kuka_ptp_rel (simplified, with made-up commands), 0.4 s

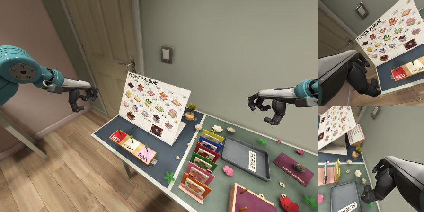R joints 61 61 -26 115 68 -91 24, 502 -324 252, -1 -1 -100, 97 22 -1, 28, tips 16 17 107, 16 77 108, 6 44 74. L joints 65 65 -33 115 71 -87 26, 500 326 253, -1 0 -100, -98 22 1, 27, tips 16 -18 107, 16 -76 107, 6 -43 74. Torso joints 274. Base. Head 5 39. Camera 167 8 541, 78 7 -62, 9 -100 0

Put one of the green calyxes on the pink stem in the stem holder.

R: PTP_REL {A1 -0.29, A2 1.34, A3 2.54, A4 2.78, A5 0.92, A6 -0.50, A7 1.11}
R: GRIP(28.3)
L: PTP_REL {A1 -0.96, A2 1.31, A3 3.25, A4 2.88, A5 0.63, A6 -0.56, A7 1.03}
L: GRIP(27.7)
SET_torso({t1 -37.0})
